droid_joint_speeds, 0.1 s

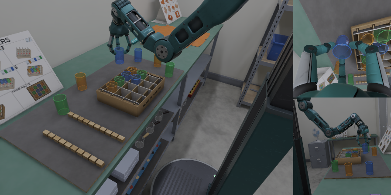R joints 10 33 88 -24 -83 -150, 595 -139 165, 6 -6 -100, -70 71 -8, 44, tips 0 -31 152, 26 15 152, -26 15 152. Torso joints 715. Base. Camera 57 622 569, 34 -72 -61, -88 -47 5

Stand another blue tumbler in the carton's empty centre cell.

[-0.30, -0.43, 0.88, -0.18, -0.51, 0.02, 0.80, 0.000, 0.000, 0.000, 0.000, 0.000, 0.000, 0.000, 0.000, 0.000, 0.000, 0.000, 0.000, 0.00]
